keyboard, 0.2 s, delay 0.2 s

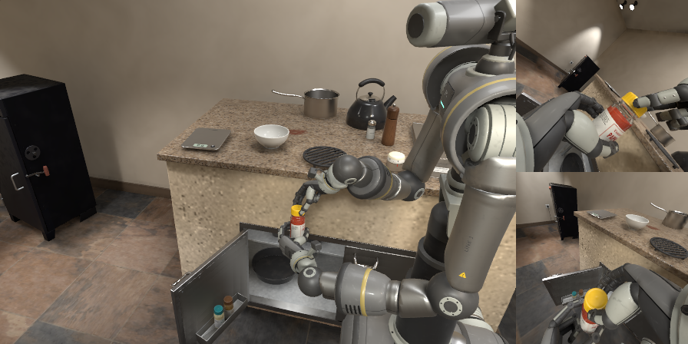R 115 603 881, -45 87 -19, -17 12 98, 31, tips 13 17 104, 20 61 105, 5 60 105, -9 36 47, -19 36 42. L 110 669 873, 39 0 92, 92 0 -39, 39, tips 13 -12 105, 20 -65 105, 5 -62 106, -8 -33 56, -18 -33 50. Camera 1589, 0 48 88, 100 1 0

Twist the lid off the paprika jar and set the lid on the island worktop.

R> q1 x15 L> x20 thumb 2 -19 -8 index -2 10 -3 middle 0 9 -3 ring 0 1 -2 little 0 0 -1
